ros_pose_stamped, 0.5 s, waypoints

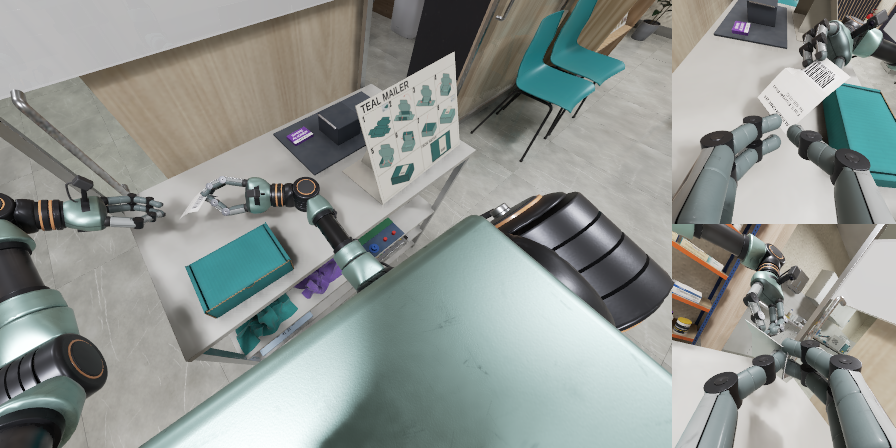R 592 7 154, 47 87 11, 67 -44 61, 0, tips 0 -5 144, 12 6 146, -12 5 146. L 629 131 145, -3 -83 -56, -99 -6 14, 5, tips 0 12 146, 12 -10 147, -12 -10 146. Base. Head -34 58. Camera 114 -42 627, 43 -29 -85, -56 -83 0
right_pose: {position: {x: 0.5916, y: 0.0067, z: 0.1542}, orientation: {x: -0.434, y: -0.508, z: -0.728, w: 0.154}}
right_gripper: {position: 0.0000}
right_thumb: {thumb_x: 0.0000, thumb_y: -0.0050, thumb_z: 0.1439}
right_index: {index_x: 0.0115, index_y: 0.0055, index_z: 0.1457}
right_middle: {middle_x: -0.0115, middle_y: 0.0052, middle_z: 0.1456}
left_pose: {position: {x: 0.6291, y: 0.1306, z: 0.1447}, orientation: {x: 0.666, y: -0.581, z: 0.295, w: 0.362}}
left_gripper: {position: 0.0048}
left_thumb: {thumb_x: 0.0000, thumb_y: 0.0116, thumb_z: 0.1459}
left_index: {index_x: 0.0115, index_y: -0.0104, index_z: 0.1466}
left_middle: {middle_x: -0.0115, middle_y: -0.0102, middle_z: 0.1463}
base: {forward: 0.0000, left: 0.0000, turn_left: 0.000}
head: {pan: -0.597, tilt: 1.018}

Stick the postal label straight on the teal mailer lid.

right_pose: {position: {x: 0.5903, y: 0.0091, z: 0.1548}, orientation: {x: -0.433, y: -0.509, z: -0.727, w: 0.153}}
right_thumb: {thumb_x: 0.0000, thumb_y: 0.0062, thumb_z: 0.1387}
right_index: {index_x: 0.0115, index_y: -0.0070, index_z: 0.1397}
right_middle: {middle_x: -0.0115, middle_y: -0.0063, middle_z: 0.1403}
left_pose: {position: {x: 0.6279, y: 0.1325, z: 0.1451}, orientation: {x: 0.665, y: -0.581, z: 0.297, w: 0.363}}
left_gripper: {position: 0.0049}
left_index: {index_x: 0.0115, index_y: -0.0108, index_z: 0.1461}
left_middle: {middle_x: -0.0115, middle_y: -0.0105, middle_z: 0.1464}
base: {forward: -0.0449, left: 0.1124, turn_left: -0.214}
head: {pan: -0.595, tilt: 1.018}
